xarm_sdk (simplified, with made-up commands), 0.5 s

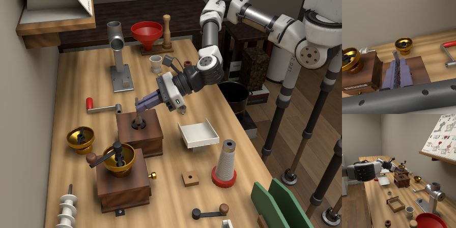R 808 -94 154, 88 -23 -42, -25 -97 1, 7. Camera 1043 549 714, -35 -67 -66, -89 46 0
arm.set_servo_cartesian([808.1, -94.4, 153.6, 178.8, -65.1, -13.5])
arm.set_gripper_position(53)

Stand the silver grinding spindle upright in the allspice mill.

arm.set_servo_cartesian([807.8, -94.6, 139.2, 178.8, -65.1, -13.5])
arm.set_gripper_position(0)
